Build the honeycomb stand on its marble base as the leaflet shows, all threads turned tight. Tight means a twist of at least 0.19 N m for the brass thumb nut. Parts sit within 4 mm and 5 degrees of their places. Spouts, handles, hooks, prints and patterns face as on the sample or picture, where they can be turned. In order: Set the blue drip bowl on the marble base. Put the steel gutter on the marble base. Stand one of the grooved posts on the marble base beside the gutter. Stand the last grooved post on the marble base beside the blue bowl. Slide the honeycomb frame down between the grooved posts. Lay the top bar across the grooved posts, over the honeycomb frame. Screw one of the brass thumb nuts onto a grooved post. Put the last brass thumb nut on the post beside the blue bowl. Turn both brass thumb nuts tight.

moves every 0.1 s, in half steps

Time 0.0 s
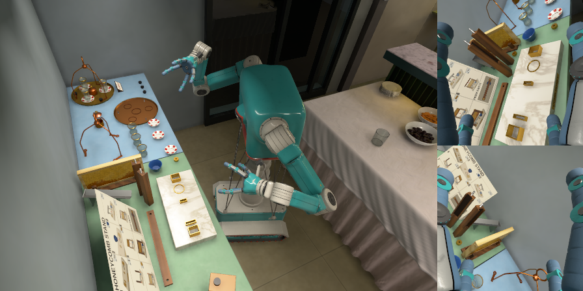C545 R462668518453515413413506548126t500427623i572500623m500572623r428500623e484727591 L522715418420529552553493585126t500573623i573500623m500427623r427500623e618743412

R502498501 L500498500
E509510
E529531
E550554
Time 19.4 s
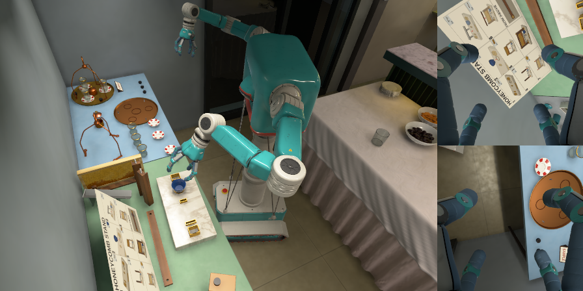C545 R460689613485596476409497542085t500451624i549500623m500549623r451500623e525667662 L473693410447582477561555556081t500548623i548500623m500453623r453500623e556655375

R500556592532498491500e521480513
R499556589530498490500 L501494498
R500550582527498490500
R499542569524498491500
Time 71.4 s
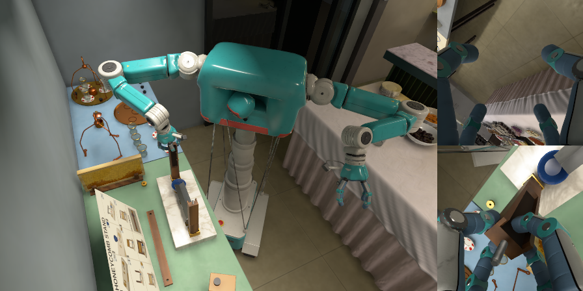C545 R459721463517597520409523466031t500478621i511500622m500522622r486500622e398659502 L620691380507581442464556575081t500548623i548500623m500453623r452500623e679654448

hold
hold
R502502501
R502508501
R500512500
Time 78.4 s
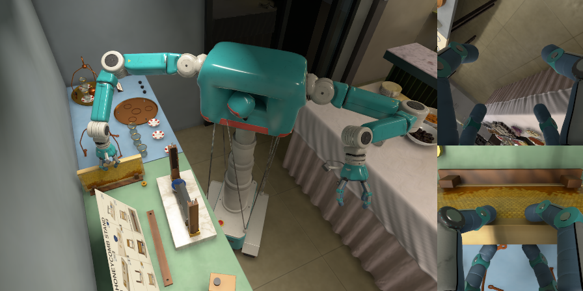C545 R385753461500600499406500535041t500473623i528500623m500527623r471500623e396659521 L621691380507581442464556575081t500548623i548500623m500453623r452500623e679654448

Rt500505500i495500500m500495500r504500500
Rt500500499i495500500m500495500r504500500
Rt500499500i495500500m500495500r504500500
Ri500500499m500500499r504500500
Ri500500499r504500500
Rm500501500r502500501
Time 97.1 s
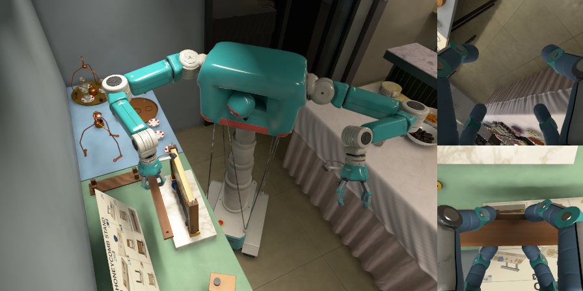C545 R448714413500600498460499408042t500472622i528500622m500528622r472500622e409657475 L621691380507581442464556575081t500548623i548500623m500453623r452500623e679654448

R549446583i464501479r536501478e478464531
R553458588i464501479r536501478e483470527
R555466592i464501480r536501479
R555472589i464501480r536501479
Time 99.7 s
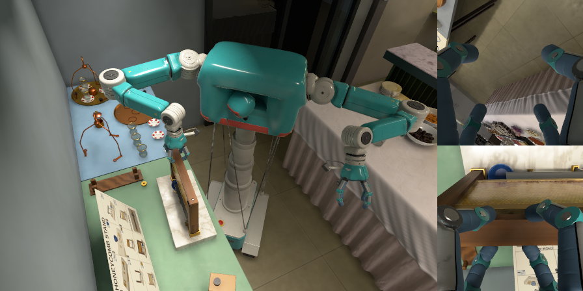C545 R467715444501600498459499409042t500472622i528500622m500528622r472500622e405657483 L621691380507581442464556575081t500548623i548500623m500453623r452500623e679654448

R500498500i464502480r536502478
R500502500i464502480r536502478
R500508500i464502480r536502478
R499510502i464502480r536502478
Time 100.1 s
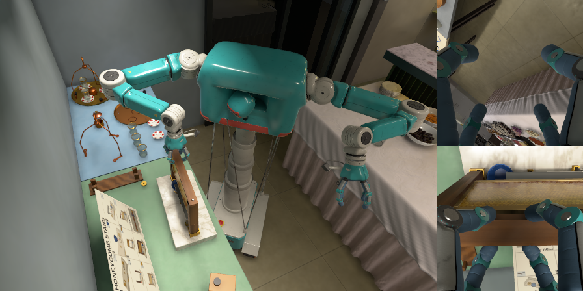C545 R467716444501600498459499409042t500472622i528500622m500528622r472500622e405658483 L621691380507581442464556575081t500548623i548500623m500453623r452500623e679654448

R501510503i464503480r536502478
R502510501i464503480r536502478
R502508501i464503480r536503478
R500504500i464503480r536503478
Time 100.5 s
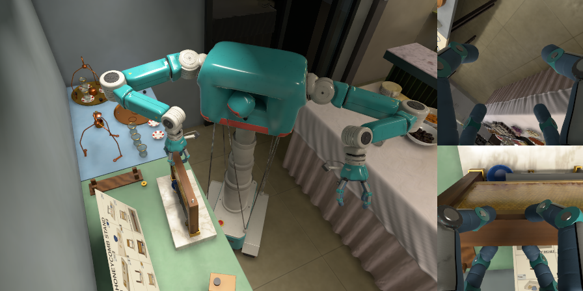C545 R467719444501600498459499409042t500472622i528500622m500528622r472500622e405659483 L621691380507581442464556575081t500548623i548500623m500453623r452500623e679654448

Ri464503480r536503478
Ri464503480r536503478
Ri464503480r536503478
Rt500518492i472502487m500471486r529502486
Rt500507498i490501497m500489497r511501497
Rt500499500i501500500m500501500r499500500
Rt500498500i502500500m500502500r498500500
Rt500497500i503500500m500503500r497500500
Rt500497500i503500500m500503500r497500500
Rt500492500i507500500m500508500r493500500
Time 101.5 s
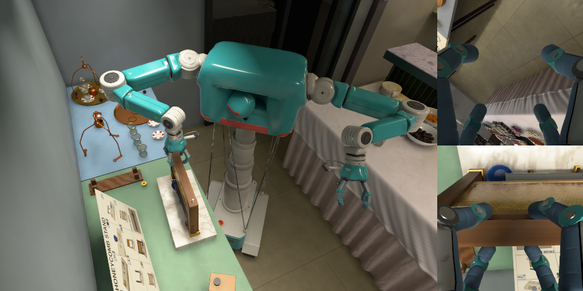C545 R467719444501600498459499409051t500468622i533500623m500532623r468500623e405659483 L621691380507581442464556575081t500548623i548500623m500453623r452500623e679654448

R501498503t500492500i508500500m500508500r492500500
Rt500495500i505500500m500506500r495500500
Rt500499501m500502500
hold
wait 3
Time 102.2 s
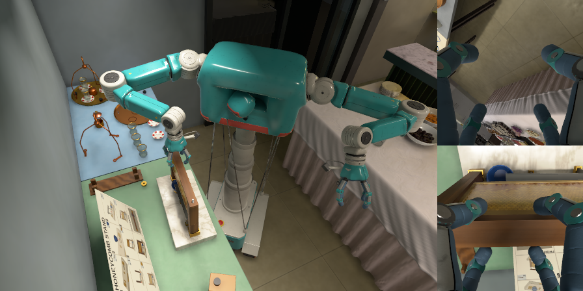C545 R467719444501600498459499409063t500462623i538500623m500538623r462500623e405659483 L621691380507581442464556575081t500548623i548500623m500453623r452500623e679654448

R500482500
R496466502t500504500i496500500m500496500r504500500
R481454506499498502500t500511500i489500500m500489500r511500500
R459456513498494503500t500507499i490500499m500490499r510500499
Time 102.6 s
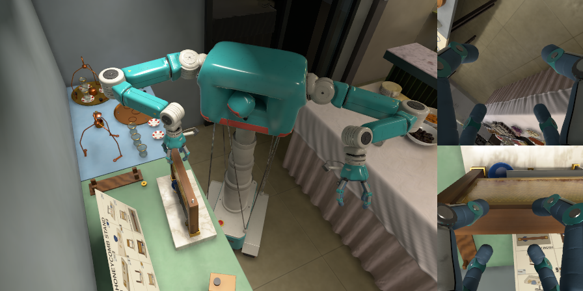C545 R465713444500600498459498409056t500466623i535500623m500535623r465500623e404656484 L621691380507581442464556575081t500548623i548500623m500453623r452500623e679654448

R432480521495492507500t500502500i499500500m500498500r501500500
R409508527496492509500t500503500i496500500m500496500r504500500
R400522528493490510500t500508498i491500498m500490498r509500498
R400528528493490510500t500518493i475500490m500475490r525500490
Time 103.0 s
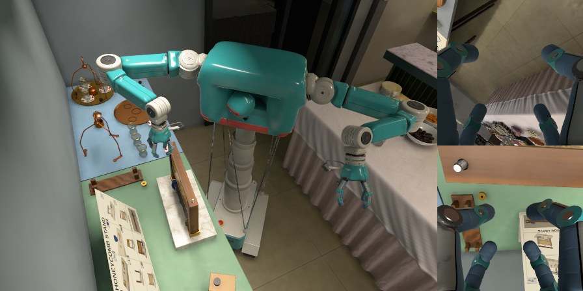C545 R447713449495600494465492407042t500472623i528500622m500528623r472500622e398650501 L620691380507581442464556575081t500548623i548500623m500453623r452500623e679654448

R406540527492490511500t500501500i500500501m500499500r500500501
R413554527492490511500i505500503m500506503r494500503
R428570526492488511500i511500505m500512505
R444584524491488513500
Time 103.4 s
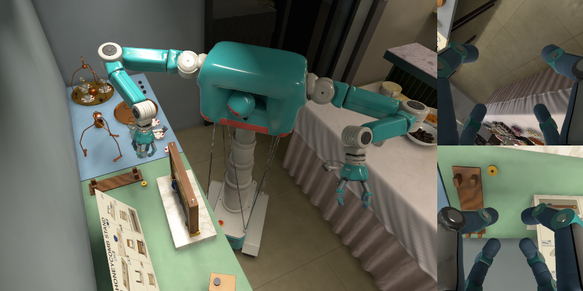C545 R429725454488598487474484405037t500474622i525500623m500524623r475500623e396648517 L621691381507581442464556575081t500548623i548500623m500453623r452500623e679654448

R465596522492490511500e499534509
R480602518492490509500e498546499 Le501500498
R490604515492490509500e499556494
R494602515492490509500
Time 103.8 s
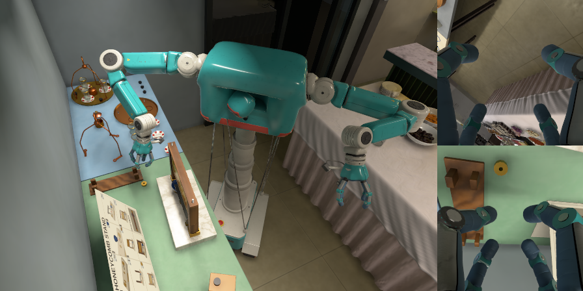C545 R423747458482596480483477404040t500473623i526500623m500527623r473500623e396657518 L621691380507581442464556575081t500548623i548500623m500453623r452500623e679654448

R496592512492492509500
R498578510493492507500
R499556509495494507500
R498536506498496503500
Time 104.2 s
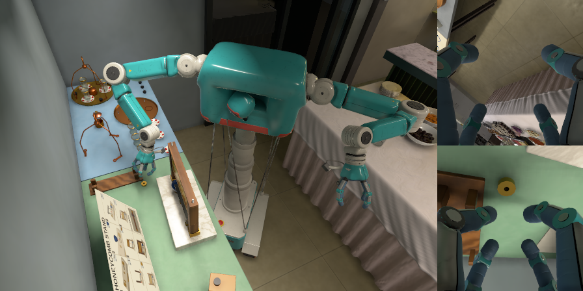C545 R422764460478594475489472405040t500473623i526500623m500527623r473500623e397669517 L621691381507581442464556575081t500548623i548500623m500453623r452500623e679654448

R498516503
R499504502
R502498501
hold
R500498500
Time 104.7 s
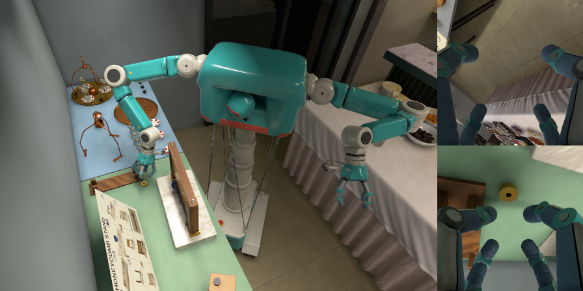C545 R422767460478594474490472405040t500473623i526500623m500527623r473500623e397671517 L621691380507581442464556575081t500548623i548500623m500453623r452500623e679654448

R498504499502500497500
R498510499507500493500
R497518498512500489500
R495526494517500485500
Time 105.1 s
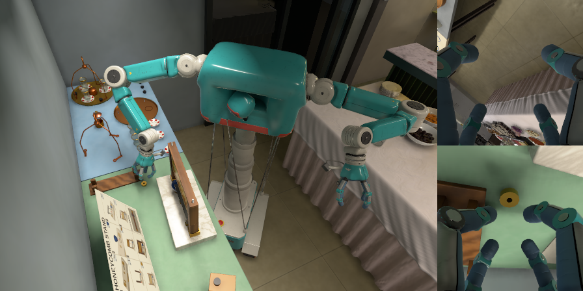C545 R422769460482596479489477403040t500473623i526500623m500527623r473500623e397671515 L621691381507581442464556575081t500548623i548500623m500453623r452500623e679654448

R493532493524500480500
R493536493525500478500
R493538493521500480500
R496540495516500484500
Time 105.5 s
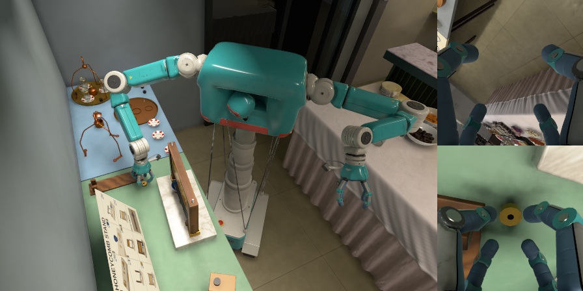C545 R420778458496600495487495401040t500473623i526500623m500527623r473500623e399674508 L621691380507581442464556575081t500548623i548500623m500453623r452500623e679654448

R499536497508500491500
R500528500
R501514503
hold
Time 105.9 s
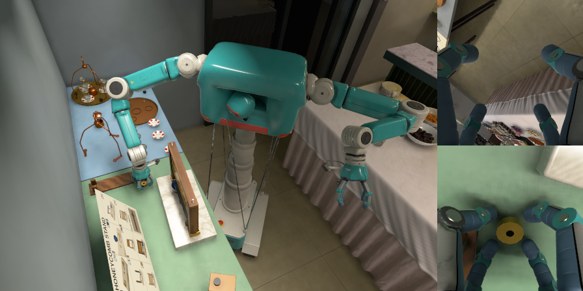C545 R420784458500600499487499401040t500473623i527500623m500527623r473500623e401679506 L621691380507581442464556575081t500548623i548500623m500453623r452500623e679654448

hold
Rt500503500i496500500m500496500r504500500
Rt500504500r505500500
Rt500504500i495500500m500495500r505500500
R500498500t500504500i495500500m500495500r505500500
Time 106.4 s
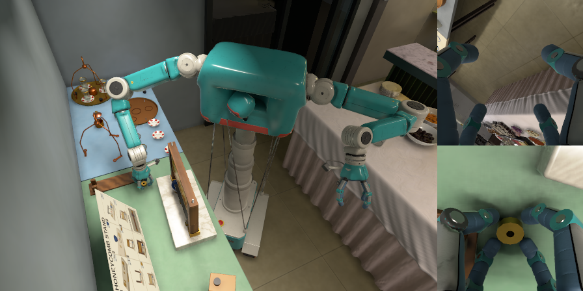C545 R420784458500600499487499401033t500477623i523500623m500523623r477500623e401679506 L621691380507581442464556575081t500548623i548500623m500453623r452500623e679654448

Rt500504500i495500500m500495500r505500500
Rt500504500i495500500m500495500r505500500
Rt500504500i495500500m500495500r505500500
Rt500504500i495500500m500495500r505500500
Rt500505498i491500496m500491496r509500496
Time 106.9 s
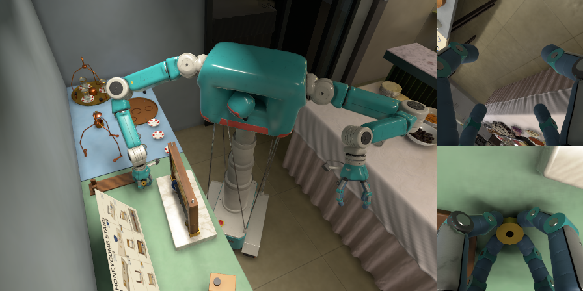C545 R420784458500600499487499401024t500481623i518500624m500518624r481500624e401679506 L621691380507581442464556575081t500548623i548500623m500453623r452500623e679654448

Rt500517490i474500484m500475484r526500483
Rt500527481i463500469m500463469r538500468
Rt500529478i460500464m500461465r540500464
Rt500528479i461500465m500462466r539500466
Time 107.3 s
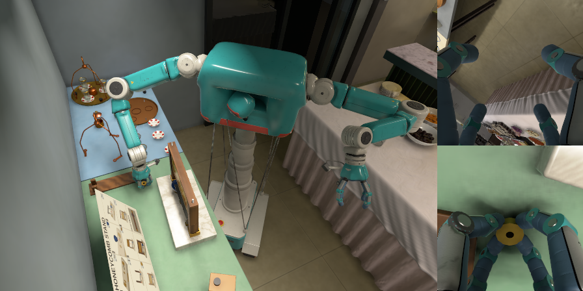C545 R420784458500600499487499401020t500483622i516500622m500516622r484500622e401679506 L621691380507581442464556575081t500548623i548500623m500453623r452500623e679654448

Ri461500466
Rt500527480
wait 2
R499486502
R499474502
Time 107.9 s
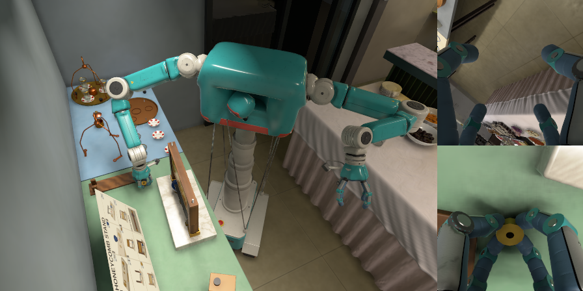C545 R420783458500600499487499401019t500484622i516500622m500516622r484500622e400678506 L621691380507581442464556575081t500548623i548500623m500453623r452500623e679654448

R500464500
R503458499e493470500
R500460500
R501472503
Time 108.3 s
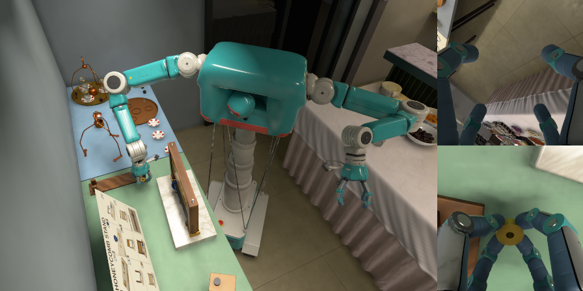C545 R420776458500600499487499401019t500484622i516500622m500516622r484500622e399672507 L621691380507581442464556574081t500548623i548500623m500453623r452500623e679654448

R501484503
hold
hold
hold
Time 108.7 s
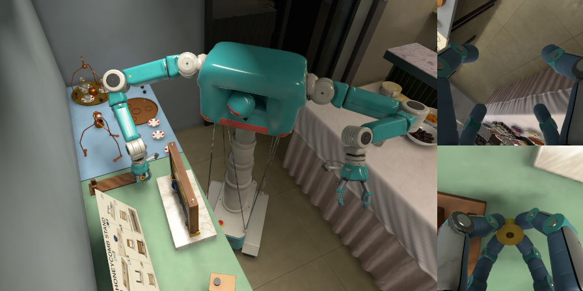C545 R420774458500600499487499401019t500484622i516500622m500516622r484500622e398671507 L621691380507581442464556575081t500548623i548500623m500453623r452500623e679654448

R502482497
R505464493500498500500
R506440487500496500500
R510422482500494500500
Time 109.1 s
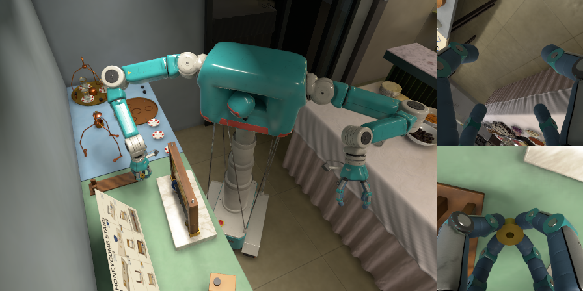C545 R421765456500600499489499401019t500484622i516500622m500516622r484500622e398667508 L621691380507581442464556575081t500548623i548500623m500453623r452500623e679654448

R509404480500492500500
R510394478500492500500
R512390476500492500500
R513392478500492500500
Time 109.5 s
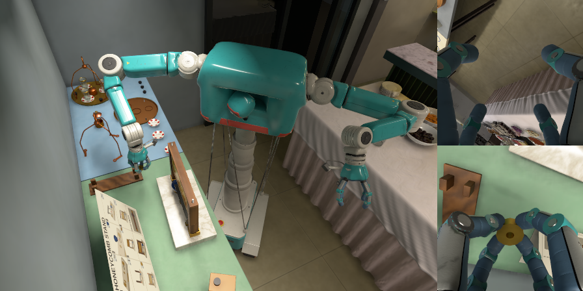C545 R424743451500600499495499400019t500484622i516500622m500516622r484500622e396656509 L621691380507581442464556575081t500548623i548500623m500453623r452500623e679654448

R514390476500492500500
R515392474500492500500
R520394468500492500500e504460488
R529400462500490500500e507468473
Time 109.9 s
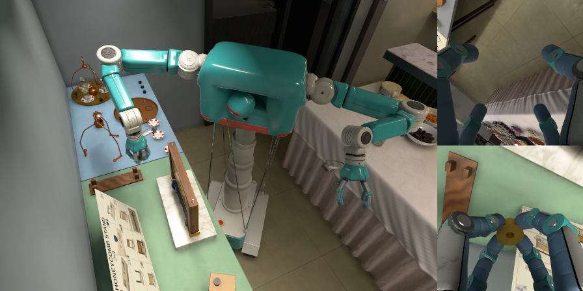C545 R428720445500600499501499400019t500484622i516500622m500516622r484500622e397647509 L621691381507581442464556574081t500548623i548500623m500453623r452500623e679654448

R543414452500488500500e509480455
R557428442500488500500
R569448436500490500500
R578464430500490500500
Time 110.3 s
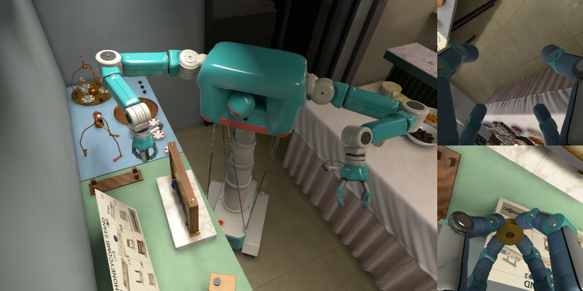C545 R440707432500600499510499400019t500484622i516500622m500516622r484500622e400645496 L621691380507581442464556575081t500548623i548500623m500453623r452500623e679654448

R582478428500488500500
R585484427500488500500
R585488427498490499500
R583490429498490499500
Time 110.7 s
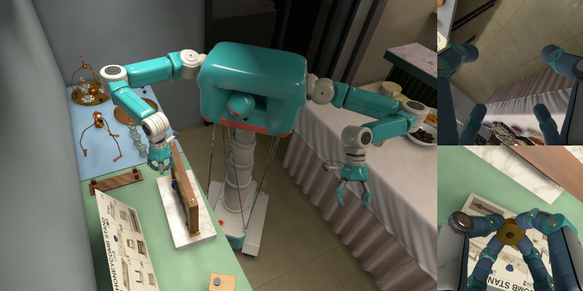C545 R458704416500600499518499402019t500484622i516500622m500516622r484500622e410648475 L621691380507581442464556575081t500548623i548500623m500453623r452500623e679654448

R583490429499490502500e568502416
R583488429499490502500e574498422
R585486427498490499500e579498428
R580490431498490499500
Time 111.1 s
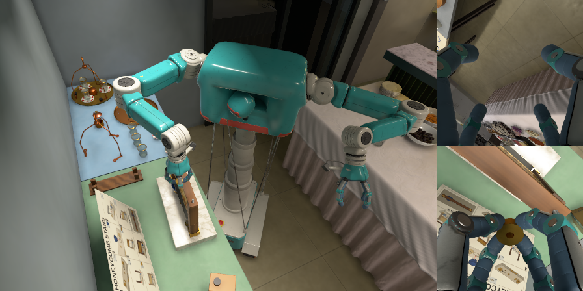C545 R476702401500600499525499403019t500484622i516500622m500516622r484500622e426648457 L621691380507581442464556575081t500548623i548500623m500453623r452500623e679654448

R572498438497490501500
R559508451499492502500
R537518472
R514524490498498499500
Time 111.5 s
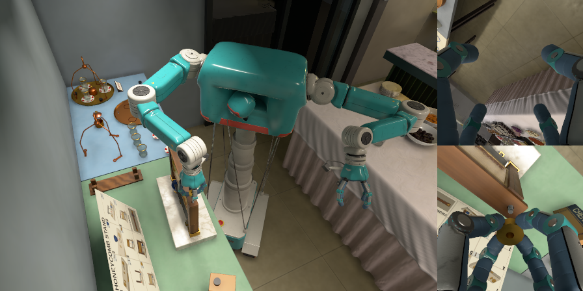C545 R487705392500600499530499405019t500484622i516500622m500516622r484500622e440650448 L621691380507581442464556575081t500548623i548500623m500453623r452500623e679654448

R501516498
R499504502
hold
hold
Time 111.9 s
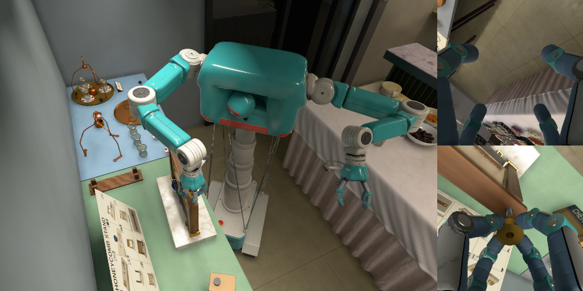C545 R487707391500600498530498405019t500484622i516500622m500516622r484500622e440652448 L621691380507581442464556575081t500548623i548500623m500453623r452500623e679654448

R501506503
R499516504
R502520504
R501516503
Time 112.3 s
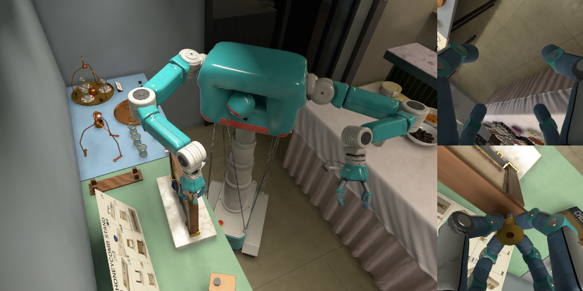C545 R487711392500600498530498405019t500484622i516500622m500516622r484500622e440653448 L621691380507581442464556575081t500548623i548500623m500453623r452500623e679654448

R502512501
R500508500
R501508503
R501510503
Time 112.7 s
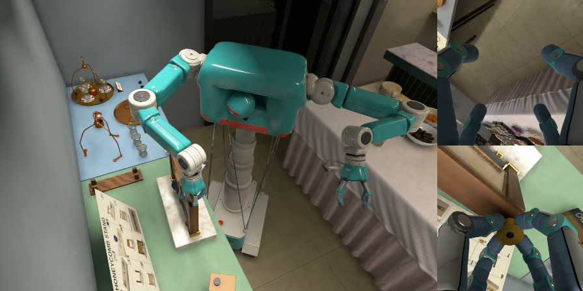C545 R487713392500600498530498405019t500484622i516500622m500516622r484500622e440655448 L621691380507581442464556575081t500548623i548500623m500453623r452500623e679654448

hold
R500500500
hold
hold
R501500503
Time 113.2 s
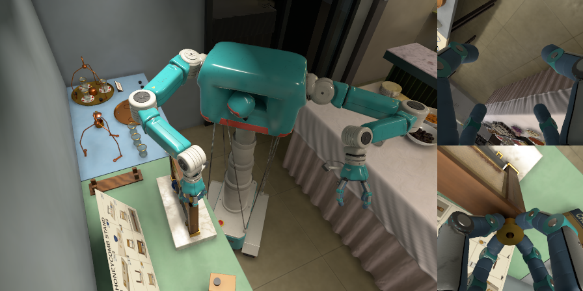C545 R487714392500600498530498405019t500484622i516500622m500516622r484500622e440656448 L621691380507581442464556575081t500548623i548500623m500453623r452500623e679654448

R501504503
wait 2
R499502502t500515492i477500486m500477486r523500486
Rt500500501i499500500m500499500r501500500
Rt500499500i501500500m500501500r499500500
Rt500498500i502500500m500502500r498500500
Rt500497499i503500499m500503499r497500499
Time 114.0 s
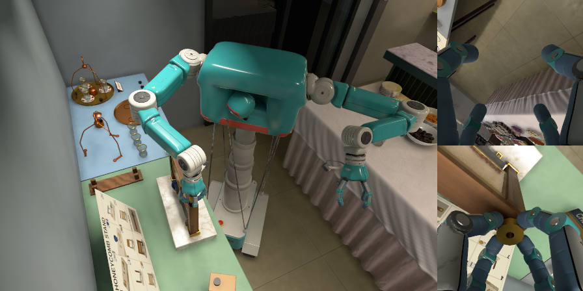C545 R487715392500600498530498405024t500481622i519500623m500519623r481500623e440656448 L621691381507581442464556575081t500548623i548500623m500453623r452500623e679654448

Rt500493500i507500500m500508500r492500500
Rt500492500i509500500m500509500r492500500
Rt500495501i506500501m500506501
hold
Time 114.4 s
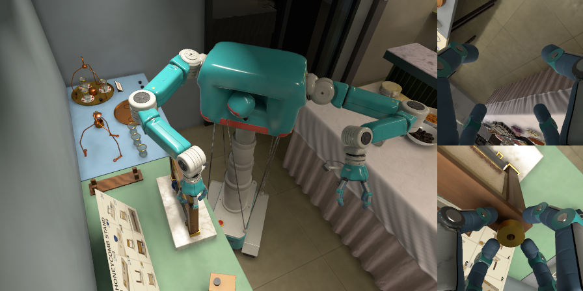C545 R487715392500600498530498405039t500474622i526500623m500526623r474500623e440656448 L621691380507581442464556575081t500548623i548500623m500453623r452500623e679654448

hold
hold
hold
R502480501 L501498503496462527500t500492500i492500500m500509500r509500500
R501464503 L501498503493426551500t500488500i488500500m500512500r512500500
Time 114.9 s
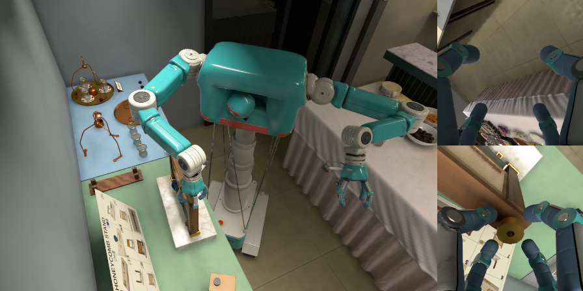C545 R487713392500600498530498405040t500474623i527500623m500527623r473500623e440656448 L620691380507581442444551565075t500544623i545500623m500456623r456500623e679655448

R500448510498500499500 L501498503492412560500t500488500i488500500m500512500r512500500
R501444520496498499500e482464509 L502498501493408563500t500488500i488500500m500512500r512500500
R497458537493498500500 L499498502492408565500i491500500e492552494
R495478553490498500500 L501498503491410562500t500496499i493500499m500506499r506500499
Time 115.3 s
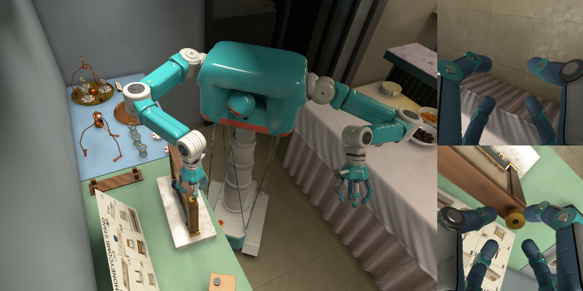C545 R487704397501600494531494405040t500474623i527500623m500527623r473500623e436650450 L621692381507581442401514509048t500531623i532500623m500469623r469500623e678663447

R495490560490496500500 L501498503491410562500t500497500i497500500m500503500r503500500
R496488555490496500500 L499494502491408562500t500497499i497500499m500503499r503500499
R496494558491496499500e461490529 L499498502493408563500t500493499i491500498m500509498r508500498e484544491
R496496558491496499500 L499498502492408565500t500499500i498500500m500501500r501500500e494516498
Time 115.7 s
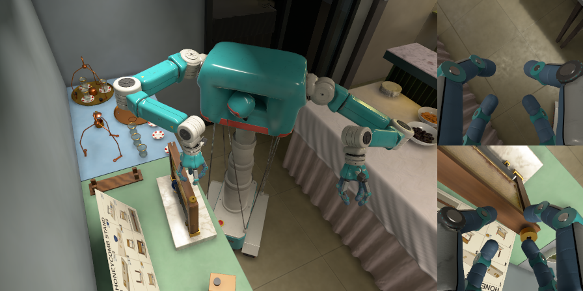C545 R486703409501599486534487407040t500474623i527500623m500527623r473500623e426648457 L621691381507582443421469447038t500526622i526500622m500474622r474500622e675674445

R494496557490496500500 L501496503491408562500t500496499i493500498m500506499r506500499e500502500
R494494557490498500500 L501496503491408562500t500501501i502500501m500498501r499500501e500500500
R496494555490498500500 L500498500493410563500t500497499i496500499m500504499r504500499e500500500
R497494554490496500500 L500498500493410563500t500502501i503500501m500498501r498500501e502498501
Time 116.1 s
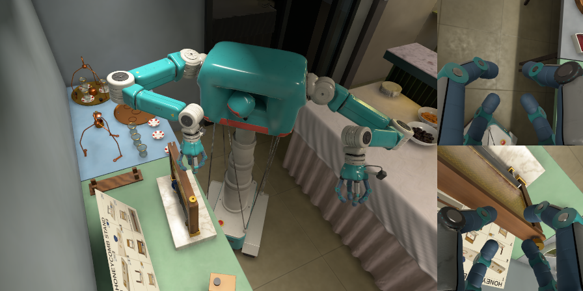C545 R484702421501598479536480409040t500474623i527500623m500527623r473500623e419647463 L621691381507582443491443418035t500525622i524500622m500476622r476500622e675675445

R496496548493496500500 L502498501492408565500m500498501e500500500
R498494538496498499500 L499498502492412560500i503500501e499498497
R500496522497500501500 L487498498497442539500
L471498492504476519500
